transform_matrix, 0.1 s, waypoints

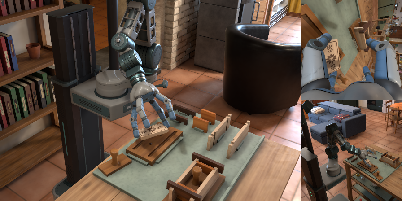R 432 -186 139, 72 -36 -60, 1 -85 52, 135, tips 0 -86 158, 67 0 161, 0 68 161, -87 0 158. Base. Camera 950 -983 803, -48 71 -51, 82 57 2
matrix: 0.697 0.006 0.717 0.432 0.377 -0.854 -0.359 -0.186 0.610 0.521 -0.597 0.139; gripper: 0.135; thumb: 0.000 -0.086 0.158; index: 0.067 0.000 0.161; middle: 0.000 0.068 0.161; ring: -0.087 0.000 0.158
base: 0.000 0.000 0.000

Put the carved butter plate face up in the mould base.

matrix: 0.638 0.194 0.745 0.443 0.514 -0.828 -0.224 -0.166 0.574 0.526 -0.628 0.149; gripper: 0.121; thumb: 0.000 -0.077 0.160; index: 0.068 0.000 0.161; ring: -0.071 0.000 0.161
